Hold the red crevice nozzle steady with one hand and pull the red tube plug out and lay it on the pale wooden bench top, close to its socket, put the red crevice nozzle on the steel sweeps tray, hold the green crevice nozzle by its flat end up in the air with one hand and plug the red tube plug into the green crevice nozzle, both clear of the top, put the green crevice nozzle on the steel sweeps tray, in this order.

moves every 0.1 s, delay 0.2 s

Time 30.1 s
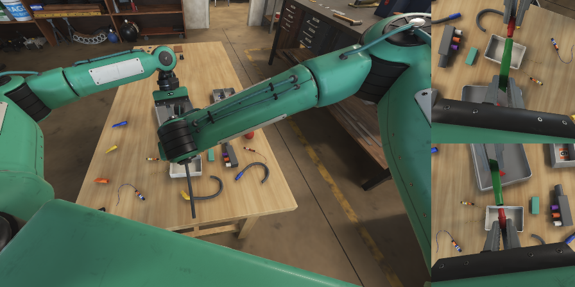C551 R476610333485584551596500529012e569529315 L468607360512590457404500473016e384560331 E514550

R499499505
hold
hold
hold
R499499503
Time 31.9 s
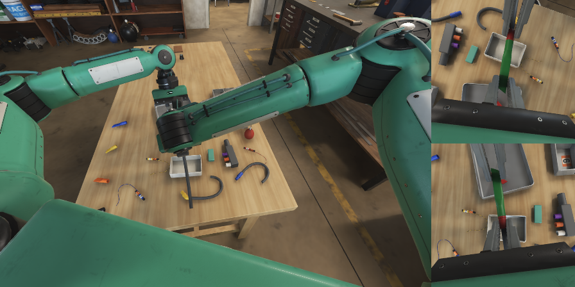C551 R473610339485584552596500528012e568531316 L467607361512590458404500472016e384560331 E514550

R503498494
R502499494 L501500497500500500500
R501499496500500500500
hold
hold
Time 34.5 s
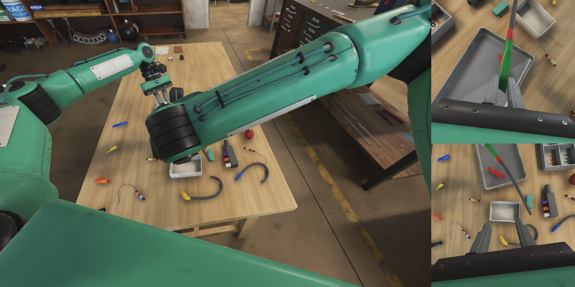C551 R478593323485584553596500528044e573518311 L449616397534587465429500430016e388565333 E514550

L488511525500489500500
L494508515500493501500
L498504506501496500500
hold
hold
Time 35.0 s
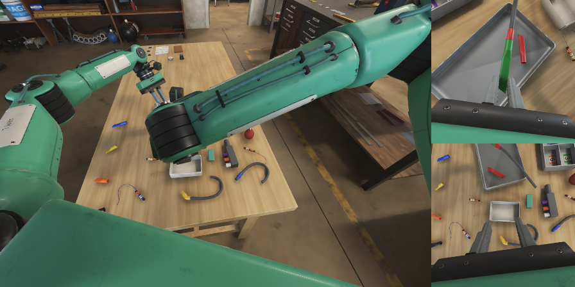C551 R478593323485584553596500528044e573518311 L443621409541587471442500418016e393566336 E514550

hold
hold
L501506499
L501514500
L502527500500501500500
L502536501
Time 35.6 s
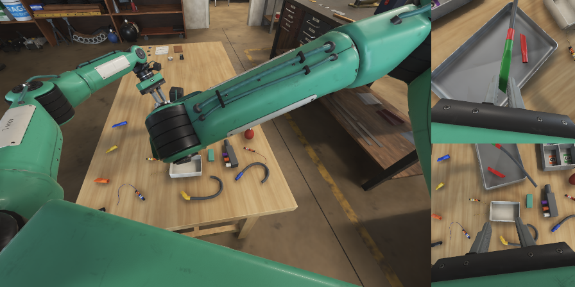C551 R478593323485584553596500528044e573518311 L443623410541587472443501418016e393568336 E514550

L502535501
L501526500
L500517499
R501499498 L501513498500500501500
L501507499
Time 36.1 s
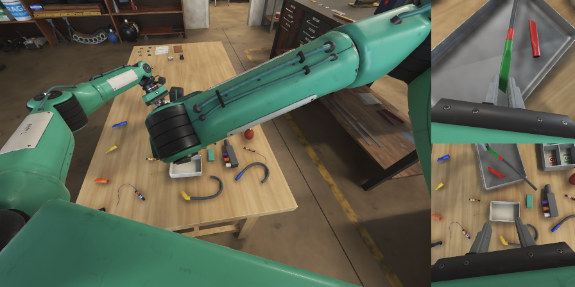C551 R478593323485584553596500528044e573518311 L444639411541586471442501419016e398575337 E514550

hold
hold
hold
L500499498500500500520
hold
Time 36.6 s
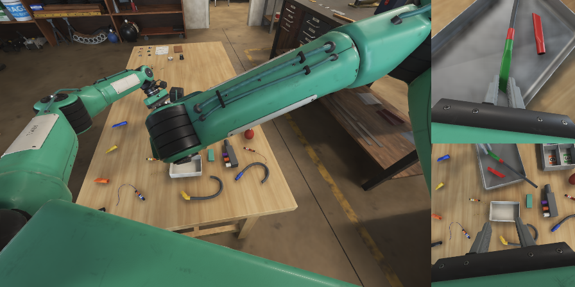C551 R478593323485584553596500528044e573518311 L444642411541587471442500419016e399576338 E514550

hold
L501499499
hold
hold
L501496499
L501492499
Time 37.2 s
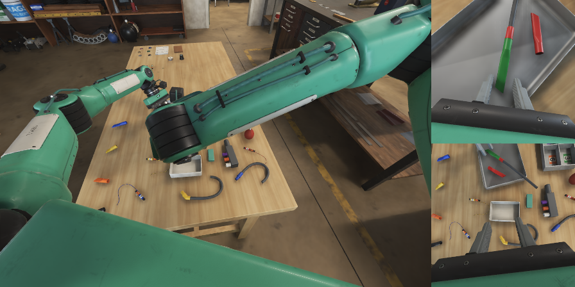C551 R478593323485584553596500528044e573518311 L444642411541586471442500419036e399576338 E514550

L501482499
L501471499e497487500
L501461499e496481501
L501455499e497480502
L500455499e497482500
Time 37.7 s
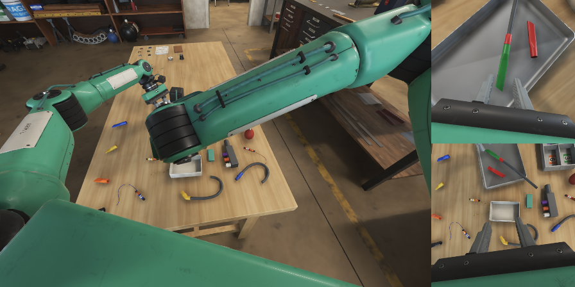C551 R478593323485584553596500528044e573518311 L444631411541587471442500419036e396571337 E514550

L500458499e500484503
L501466499
L501477499
L501488499
hold
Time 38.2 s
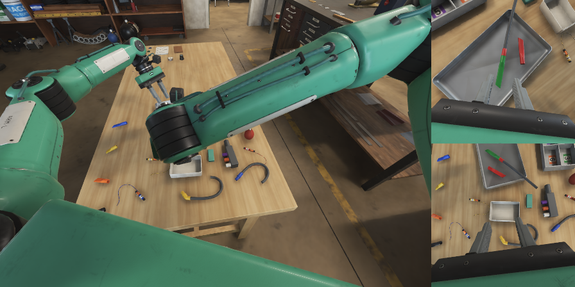C551 R478593323485584553596500528044e573518311 L444613411541587471442500419036e394563337 E514550

L501497498
hold
hold
L500499499
hold
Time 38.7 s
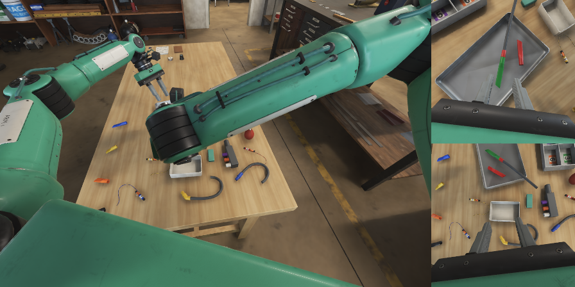C551 R478593323485584553596500528044e573518311 L444612411541587471442500419036e394563337 E514550

hold
hold
hold
hold
hold
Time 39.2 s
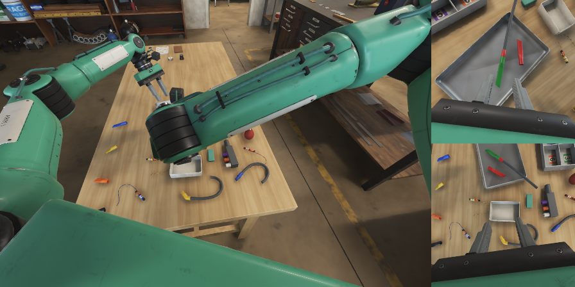C551 R478593323485584553596500528044e573518311 L444612411541587471442500419036e394563337 E514550

hold
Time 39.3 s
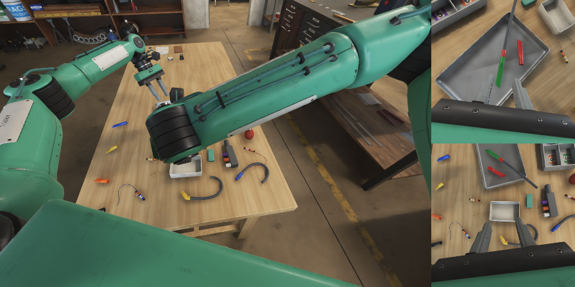C551 R478593323485584553596500528044e573518311 L444612411541587471442500419036e394563337 E514550

hold
hold
hold
hold
hold
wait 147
done
